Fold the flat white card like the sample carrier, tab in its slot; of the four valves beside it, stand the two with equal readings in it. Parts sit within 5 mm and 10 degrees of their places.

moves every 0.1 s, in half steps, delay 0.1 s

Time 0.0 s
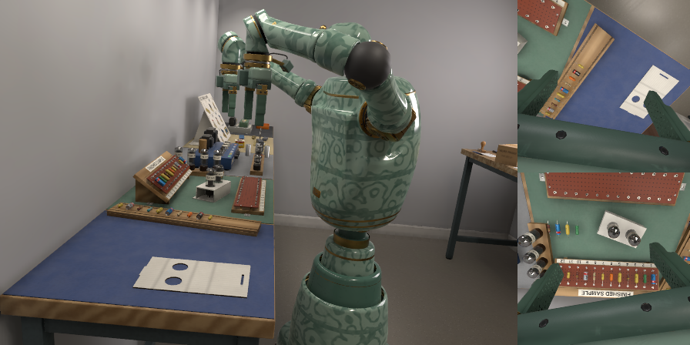C514 R480539586500600500525500403110e496491656 L500534497499600500525500403110e556495454

hold
B501503501
B504511504
L500500498 B507521508
R501500492 B511532512
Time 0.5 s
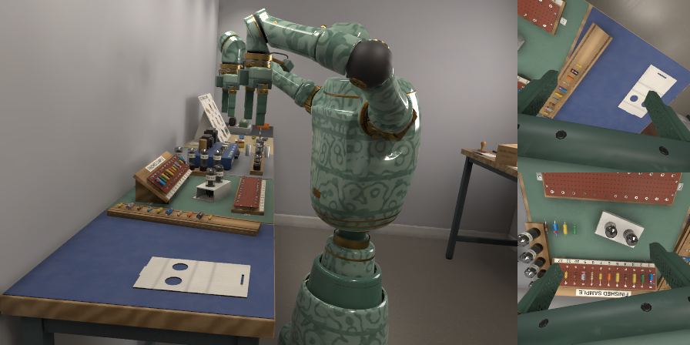C514 R479539581501600499526499403110e495491651 L501533492499600499526500403110e557495449

B514542515
R502498496 B517550518
B519556521
B520560523
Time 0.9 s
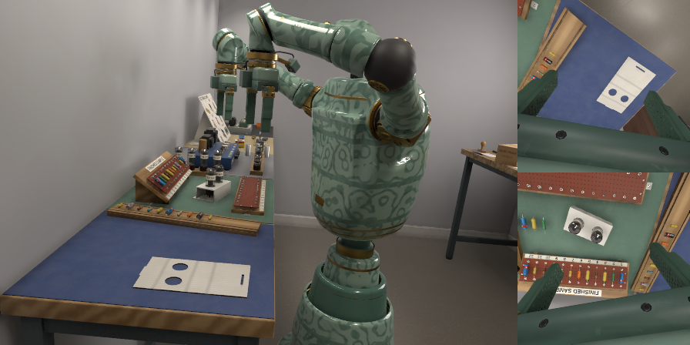C514 R478539553501600500531500405110e490491624 L504533465499600500531500405110e562495426

B521563523
B521565523
B521564523
B520560523
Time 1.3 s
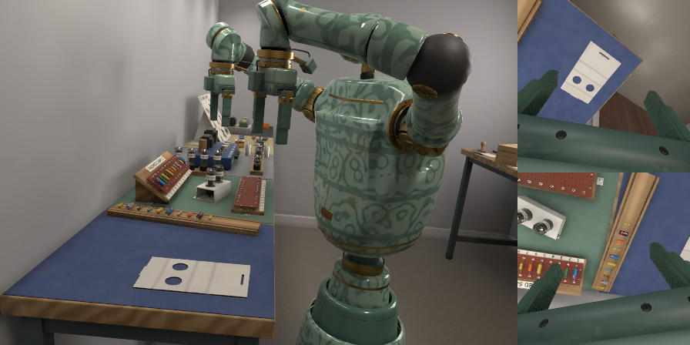C514 R479539516501600500538500407110e486491588 L511534430499600500538500407110e571495395

B519555521
L502498504 B516549518
B513540514
B510531511
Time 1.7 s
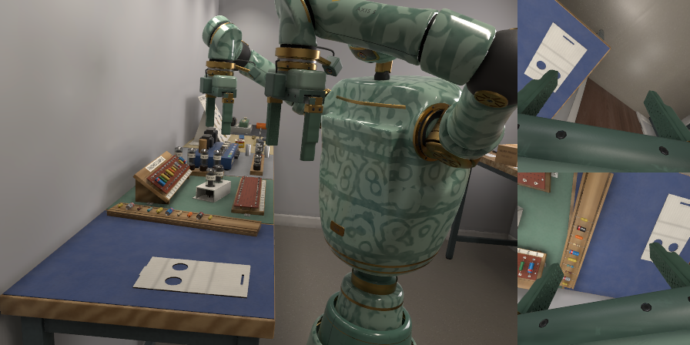C514 R481539487501600500543500410110e484491560 L518534403499600500543500409110e580495372

B507520508
B504509504
hold
hold
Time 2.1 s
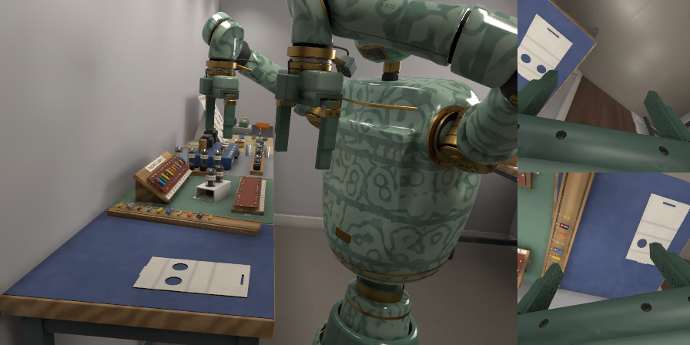C514 R481539480501600500544500410110e484491552 L519534397499600500544500410110e583495366

hold
hold
hold
hold
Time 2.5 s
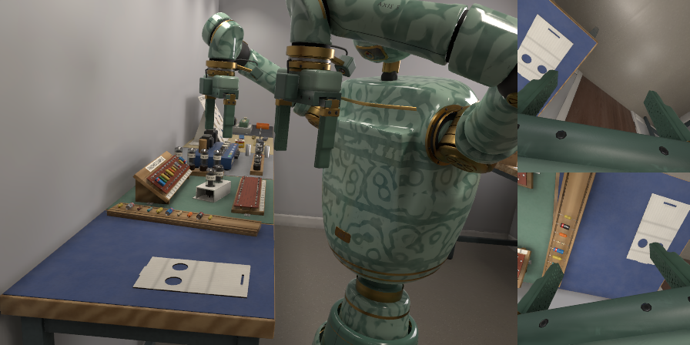C514 R481539480501600500544500410110e484491553 L520534397499600500544500410110e583495366

hold
R497510486500504500460 L494518497497506506460
R493520469500510500460 L484540494495514514460
R487532452500514500460 L475558491492522521460
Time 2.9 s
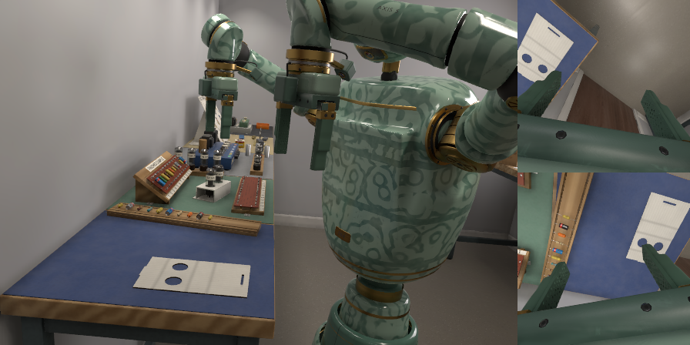C514 R481541478501600500541500409070e483492549 L518538397495600498540500408072e583498364

R484540442500518502480 L467564491491528527460
R482544438500520502500 L462560494491530531460
R484544436500520500500 L458552496488530535500
R482544436498520500500 L454540497488532539500
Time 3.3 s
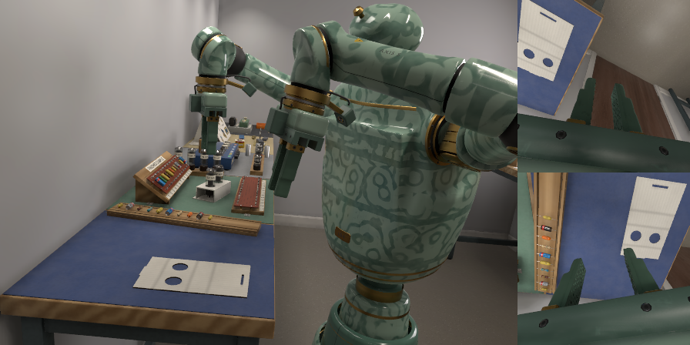C514 R477550465501600501528500404050e481497537 L510550395473596494520499402022e584512360

R482544436498520502500 L450528497488534541500
R482544436500520502500 L444516494486534543500
R484542436500520502500 L442504494481534546500
R482544436498518502500 L439490492477536548500
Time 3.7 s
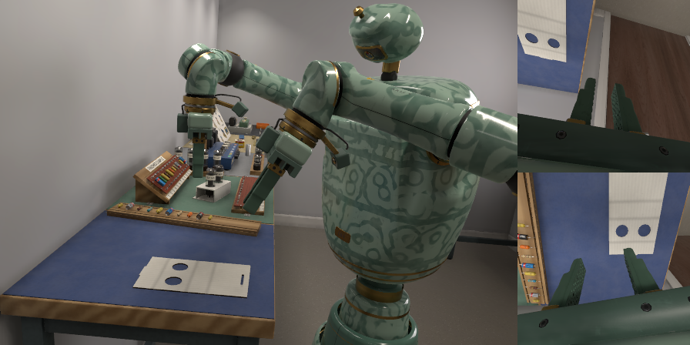C514 R473560451501600501513501401050e481503523 L498554394444583494496490401022e587524358

R482544438498518502500 L437476488473536550500
R482542440498518502500 L433466483469536551500
R486536444500518502500 L436458479463534553500
R490526457500514502500 L438450474457532552500
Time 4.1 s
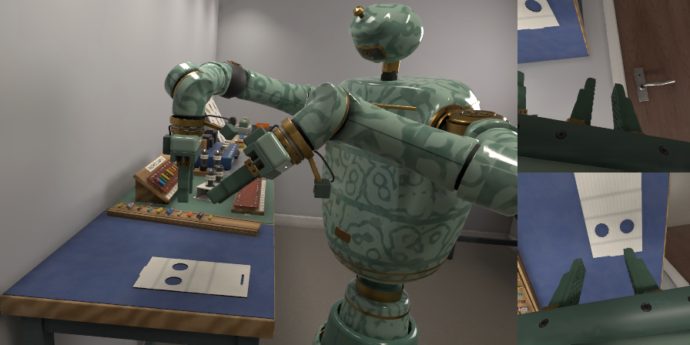C514 R470569438500600501500501400050e485510509 L485548390418556496479463410022e591532358

R495518473498508502500 L441446472453530550500
R497508490 L444444472449528547500
R498502498 L448444475443526547500
L454446475437524546500
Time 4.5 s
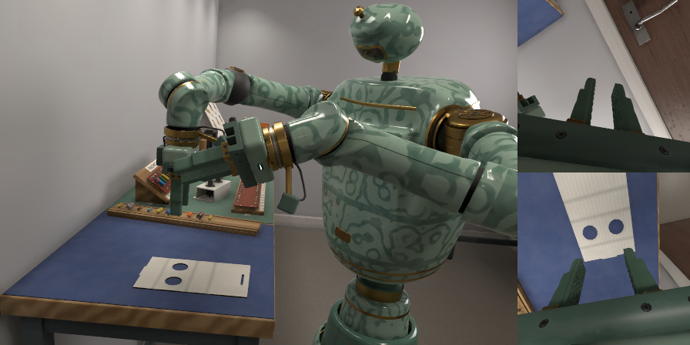C514 R469571435500600500497500400050e486512505 L473537385403525499481426436022e592537358

L458450478435524546500
L464458482431522543500
L467464491430520541500
L474472501428520539500
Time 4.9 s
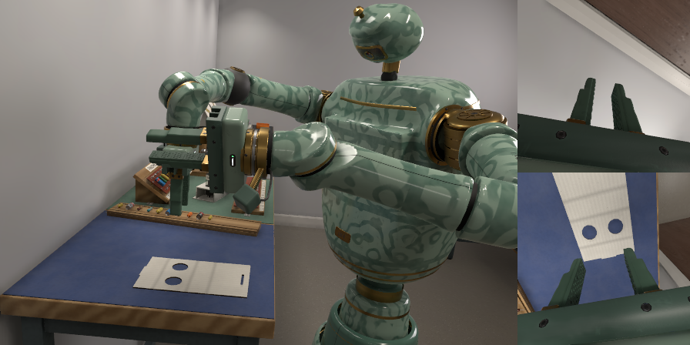C514 R469571435500600500497500400050e486512505 L465529381401497511501402483022e589539359

L479480510428520537500
L484492520428522535500
L489502529428524535500
L494514540428526533500
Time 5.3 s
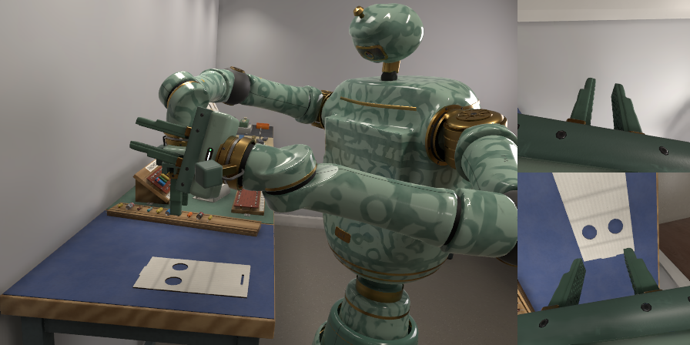C514 R469571435500600500497500400050e486512505 L461527385407484533527409533022e584542361

L499524548428528533500
L507534555429532531500
L514546560431536529500
L522556564433540527500
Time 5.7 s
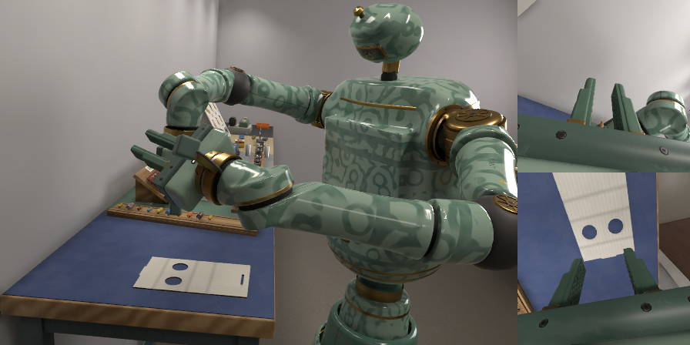C514 R469571435500600500497500400050e486512505 L462535396421490560555444562022e577545364

L530564565435544526500
L538574562436550522500
L549580557438554518500
L559586548442558514500
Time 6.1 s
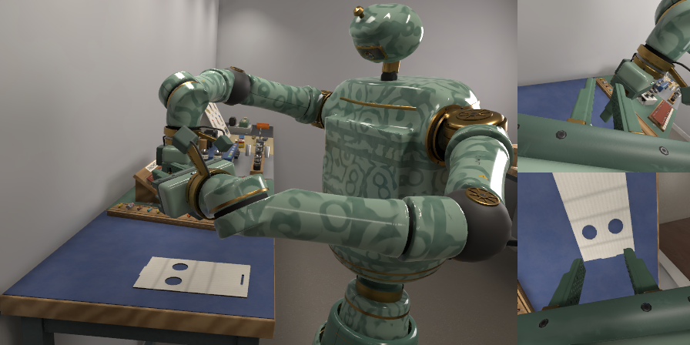C514 R469571435500600500497500400050e486512505 L469551409447513584582484554022e570543367

L568588539445562511500
L575586530447566505500
L579580518450564499500
L568562507460552496500
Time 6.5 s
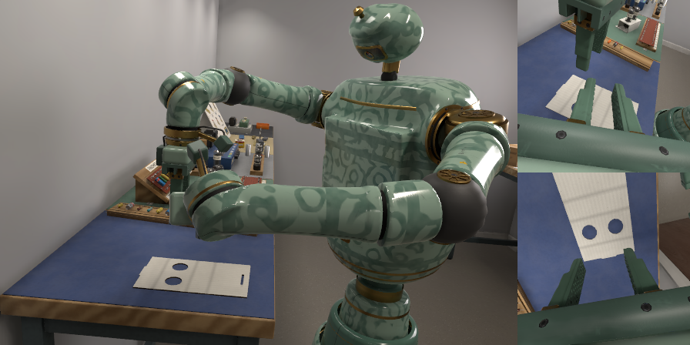C514 R469571435500600500497500400050e486512505 L484569415487545588599502514022e564538369

L550542501472538495500
L528520499486520497500
L510506501
hold
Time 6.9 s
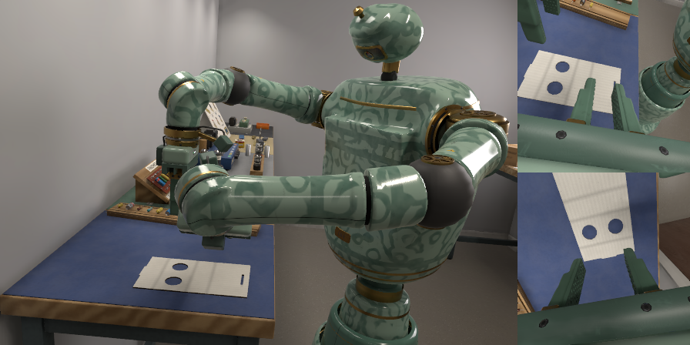C514 R469571435500600500497500400050e486512505 L491575415503556583600500497022e561535371

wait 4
L502496502
hold
hold
hold
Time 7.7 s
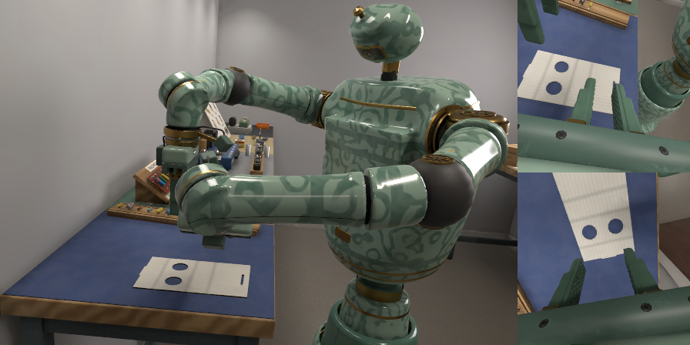C514 R469571435500600500497500400050e486512505 L491575415503556583600500497022e561535371

R500504500 L500504500
R500518500e496512496 L500520500e498526496
R500538500502500498500e492522497 L500538500e499552492
R498552498e486532497 L500552500500500498500e499568490
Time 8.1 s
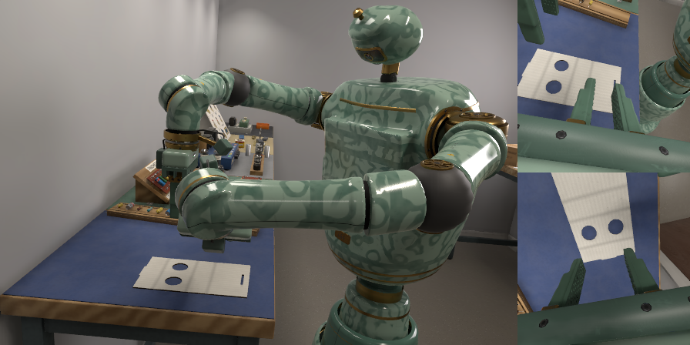C514 R469576435500600500497500400050e485515504 L491579415503556583600500497022e561540370

R498550498e484534500 L500550500e499566490
R502544502e483532504 L502546502e499562490
R502534502e483528504 L502536500e499554488
R502528500e483524504 L502530500e501552486
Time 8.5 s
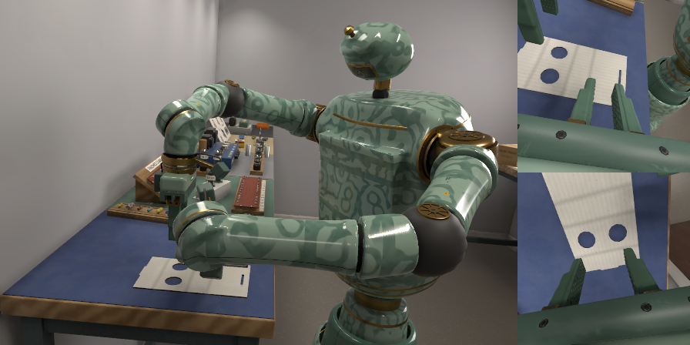C514 R468586435501600501497501400050e482522505 L491589415503556583600499497022e561554368

R502518500498500502500e487516507 L502518500e501544486
R502504502 L504502502e501522492
L504494502500502502500e500504498
hold
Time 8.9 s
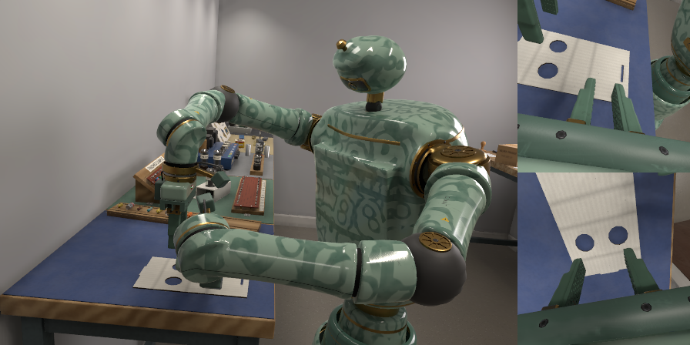C514 R468587435500600500497500400050e480524506 L491591415503556583600500496022e561559366

R502502500 L500502502500500500500
L500502500
R502508502 L501506508
R502526502 L504518522
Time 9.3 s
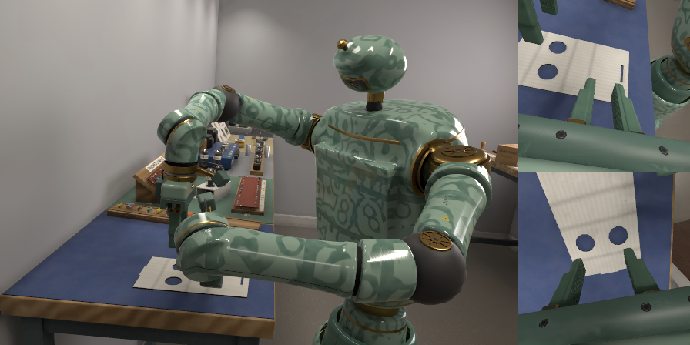C514 R469588435500600500497500400050e480524506 L491592416503556583600500496022e561560366

R502544504 L505532535
R502554504 L504540541
R500552504500502500500 L504542539
R500546504 L505540531
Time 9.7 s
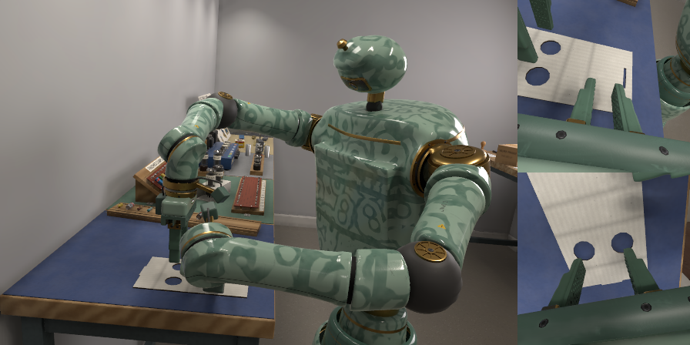C514 R469599435500600500496500400050e479530506 L492600423503556583600500496022e561565367

R502540502500500500500 L504536519500498500500
R502532500 L501532508
R500524500 L502524502
R500520500 L502520500
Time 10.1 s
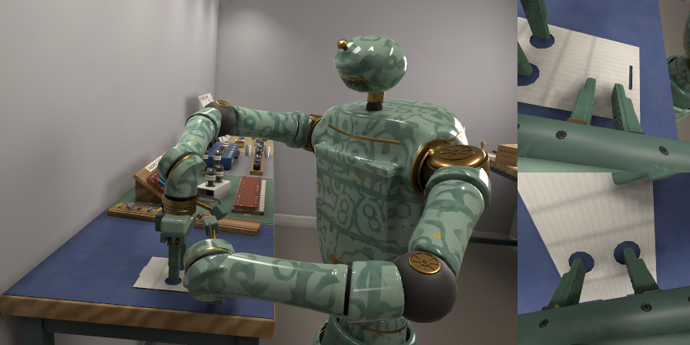C514 R469606435500600500496500400050e479534505 L492606426502555583600500497022e561568369

R500514500 L502522500
R500508500
L500522498
L500522498496500498500
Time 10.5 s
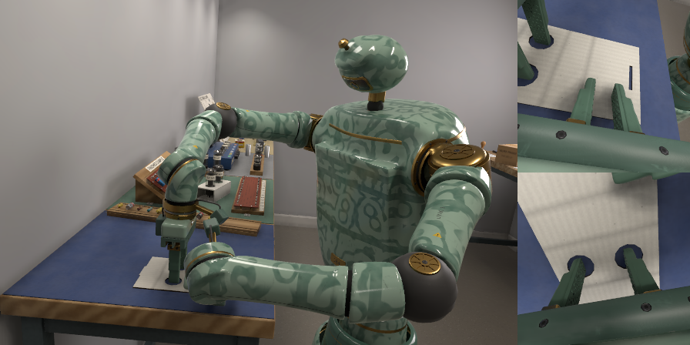C514 R469607435500600500496500400049e479535505 L492606426502554584600501497022e561569369

hold
hold
R500504500500500500477
hold
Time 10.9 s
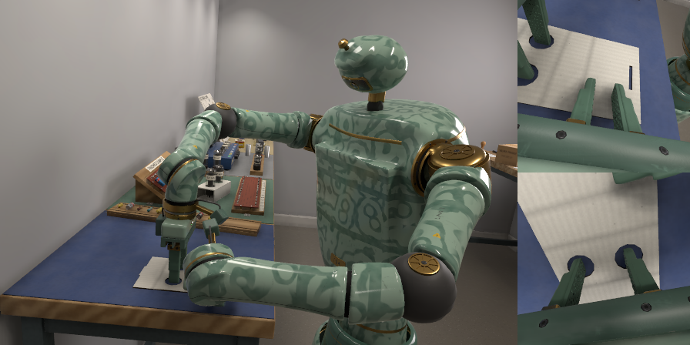C514 R469607436500600500496500400040e478535505 L492606426503554584600500497022e561569369

hold
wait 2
R500504498500500498494
hold
hold
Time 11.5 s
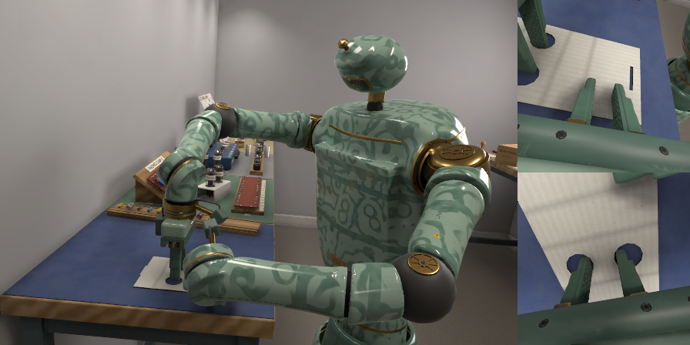C514 R469607436500600500495500400031e478535505 L492606426503554584600500497022e561569369

R500494498501498514500
R500484498503498530500
R502476498502498538500
R504474496502498538500
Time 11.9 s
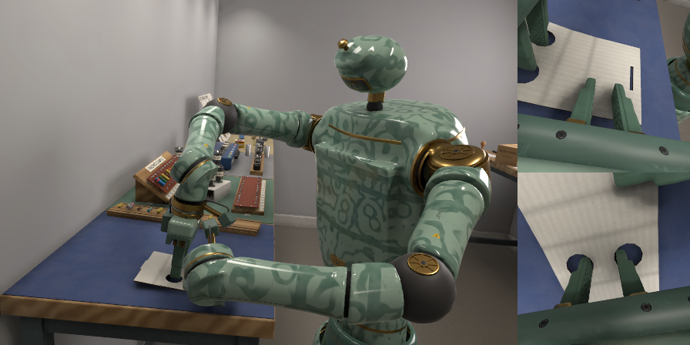C514 R469605436482598501495500400031e480530504 L492606426503554584600500497022e561569369

R506474497502498538500
R508472497502498538500
R511472495502498538500
R513472495502498536500
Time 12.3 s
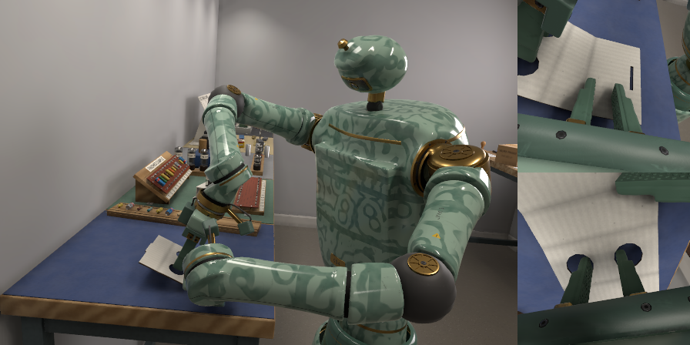C514 R470600436454589502495500400031e485521499 L492606426503554584600500497022e561569369

R515474495502498536500
R517474496502498538500
R517476496502498536500
R517480496501498532500
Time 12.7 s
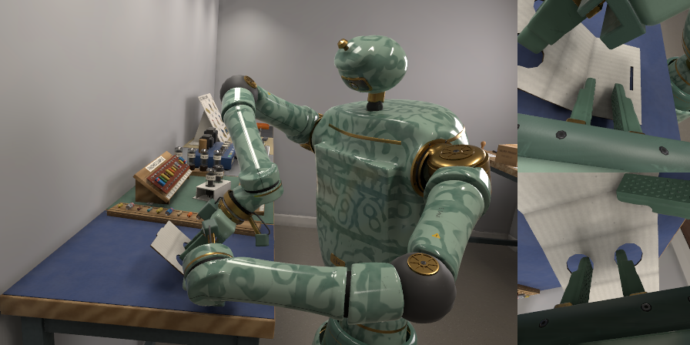C514 R473595436431572503496500400031e493515491 L492606426503554584600500497022e561569369

R511486495500498520500
hold
hold
hold
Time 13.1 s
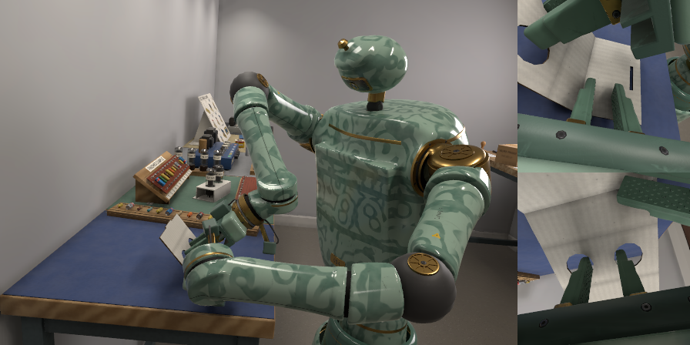C514 R474594436425566503496500400031e497514488 L492606426503554584600500497022e561569369

R500500498500500500500
hold
hold
R500500498
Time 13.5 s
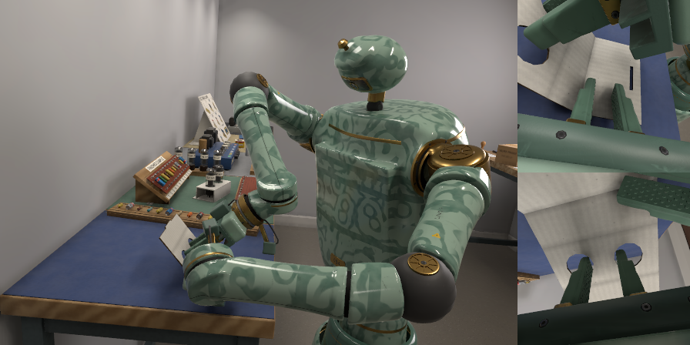C514 R474594436425566503496500400031e497514488 L492606426503554584600500497022e561569369

hold
hold
R500500498
hold
R500500498500500500523
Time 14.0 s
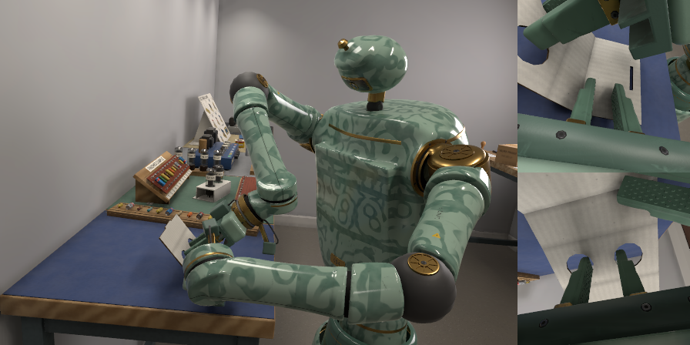C514 R474594436425566503496500400031e497514488 L492606426503554584600500497022e561569369

R500498498
R500496496
hold
hold
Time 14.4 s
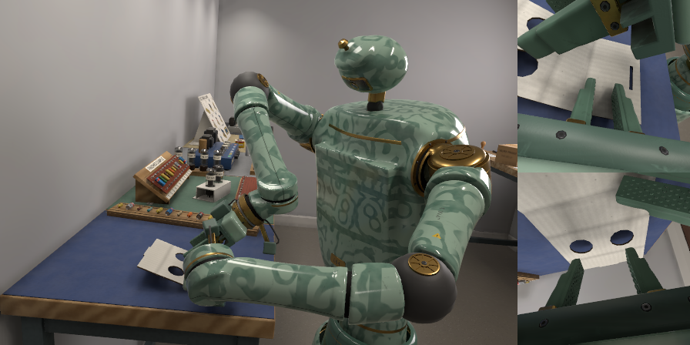C514 R474594435424566503496500400054e497514488 L492606426503554584600500497022e561569369

hold
R498498500
R488494501501500490500
R472486501500500476500
R456478502498500462500
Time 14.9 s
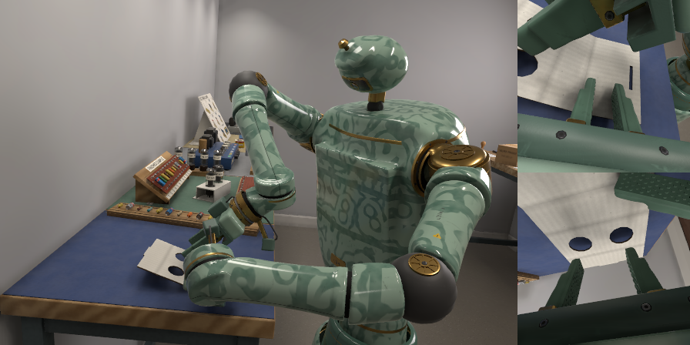C514 R472592435430571503496500400054e494513492 L492606426503554584600500497022e561569369

R445474503499500452500
R440476502497500445500
R435486504498500443500
R431498503497500445500
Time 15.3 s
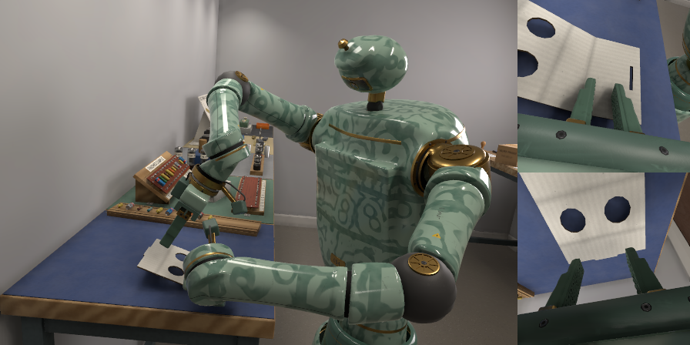C514 R460587436462592502496500400054e484516504 L492606426502554584600500497022e561569369

R429510503497500447500
R441528502499500454500
R458546502497500466500
R476558500498498480500
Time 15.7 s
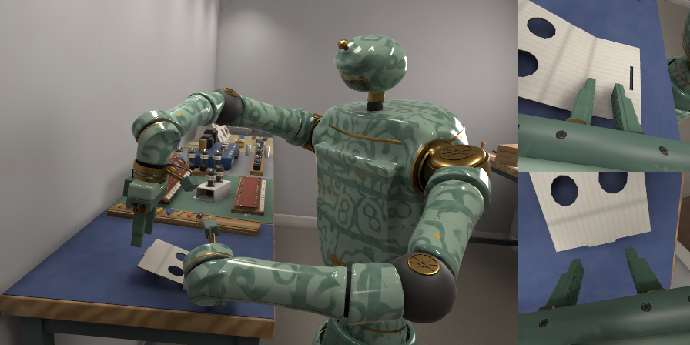C514 R448592436495600500496500400054e482529501 L492606426503554584600500497022e561569369

R490562501499498490500
R498558500500500496500
R500548498
R498530498500500500500
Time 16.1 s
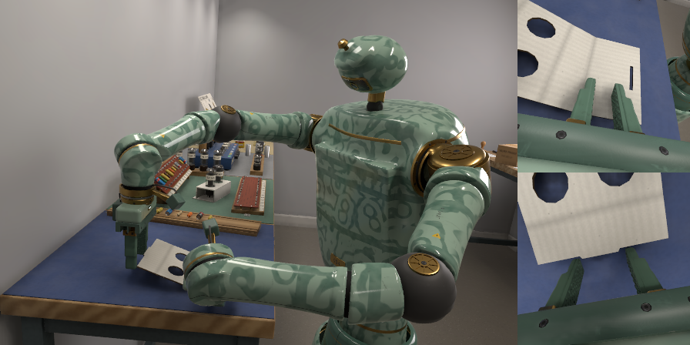C514 R447604436500600500496500400054e482537498 L492606426503554584600500497022e561569369

R498512500
hold
hold
hold
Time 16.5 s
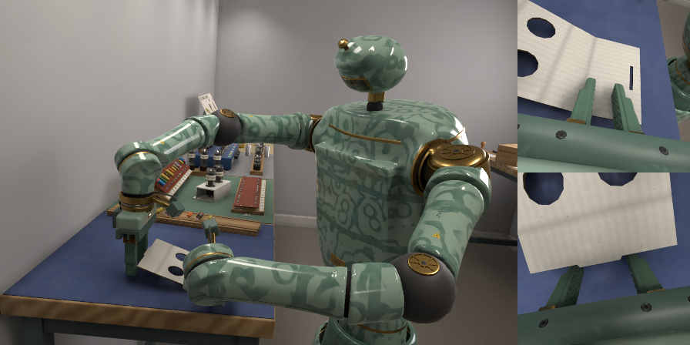C514 R447605436500600500496500400054e482538499 L492606426503554584600500497022e561569369

hold
R498502498
R496502498
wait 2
R502500498500500500540
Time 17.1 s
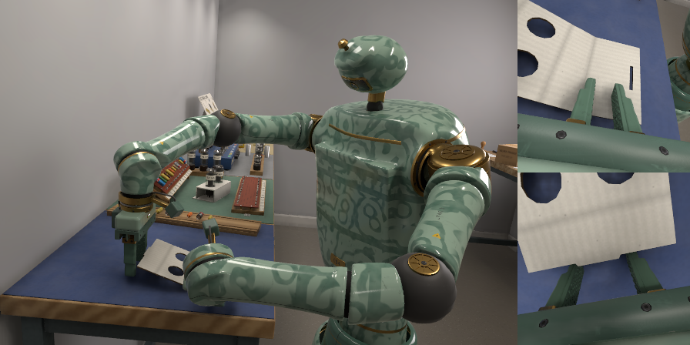C514 R447606436500600500496500400054e482538498 L492606426503554584600500497022e561569369

R510488499500500500540
R520476498500500500530
R524466498
R526460499
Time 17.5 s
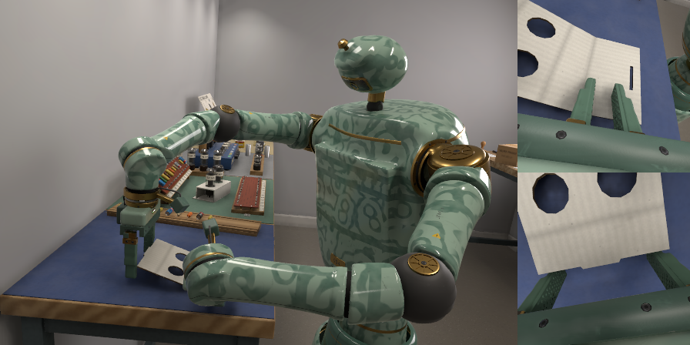C514 R451601436499600500496500400101e481534501 L492606426503554584600500497022e561569369

R530454497
R536452498
R545452496500502498500
R551454495500506496500
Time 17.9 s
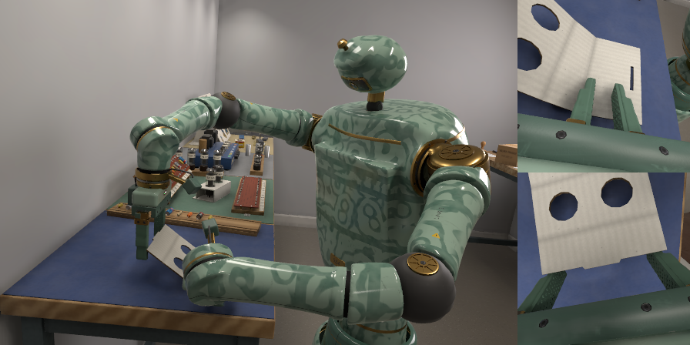C514 R457590436499600500495500400101e481526504 L492606426503554584600500497022e561569369

R549458491496524496500
R543462488490544497500
R537464490488554497500
R535468489488558497500
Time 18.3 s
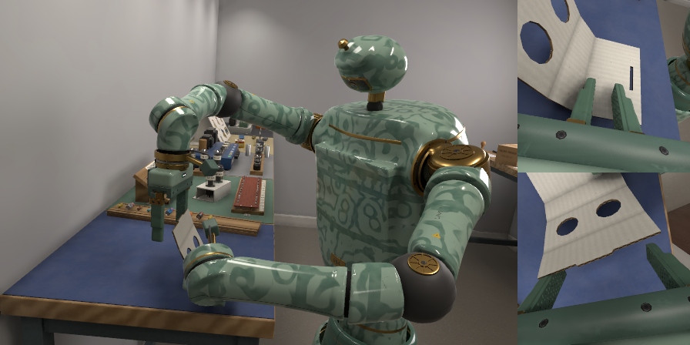C514 R466581435500600495470495405101e481520508 L492606426503554584600500497022e561569369

R533476489486558497500
R529482491484556494500
R527488495485556492500
R526490497487556491500
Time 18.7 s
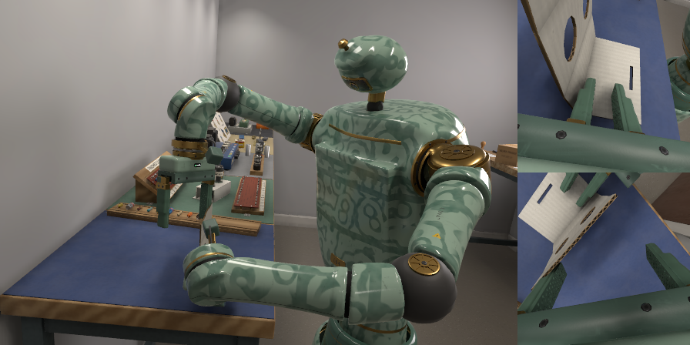C514 R473577434500599485434489426101e479518513 L492606426503554584600500497022e561569369

R529494495487556491500
R531498495485556488500
R534506497485556486500
R538516500487554485500
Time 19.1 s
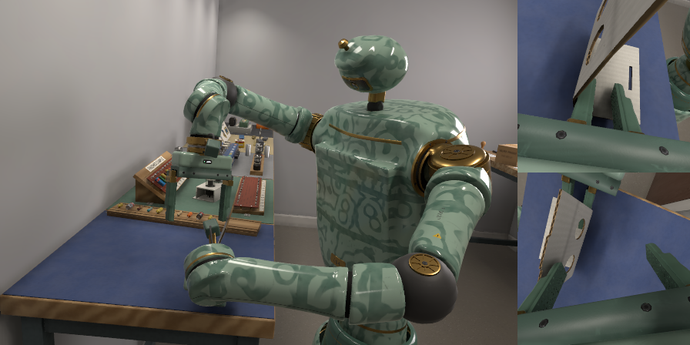C514 R480576433499597476409489459101e477519519 L492606426503554584600500497021e561569369

R544528500487554485500
R546538501487552485500e486536515
R546548503489544485500
R546558505491532487500
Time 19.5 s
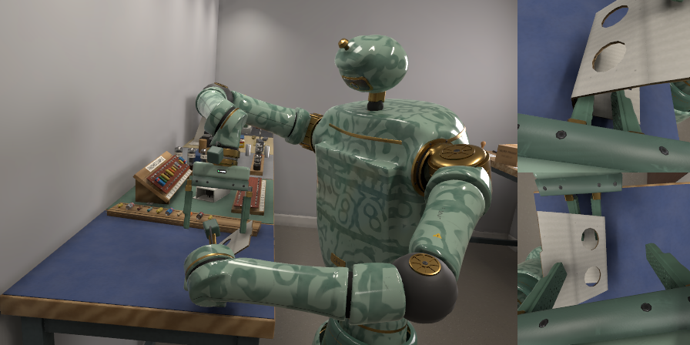C514 R489583434499595468400497495101e474526522 L493606426503553585600500497021e562569369

R540566506495520491500
R529568507
R514566505
R500562504
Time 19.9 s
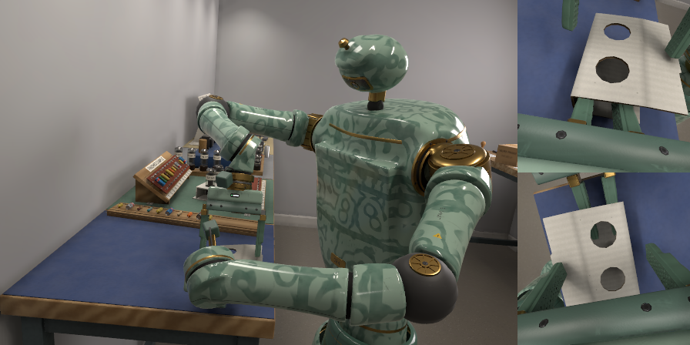C514 R496596435499594465400500504101e473534522 L493606426503552585600499497021e562569369

R494556503502500500500
R492548503
R492530501
R492514501
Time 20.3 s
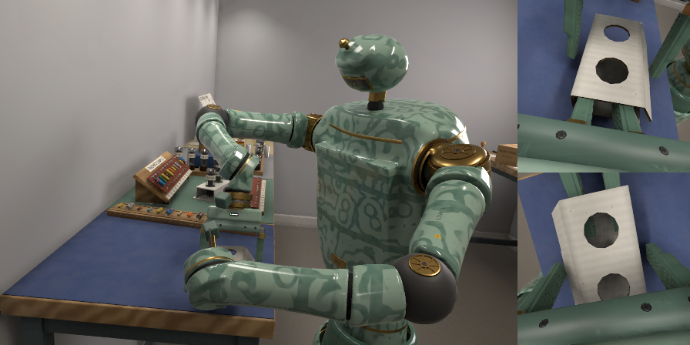C514 R496604435500594466400501504102e472539521 L493606426503552585600499497021e562569369

hold
hold
R492504501502500502471
hold
hold
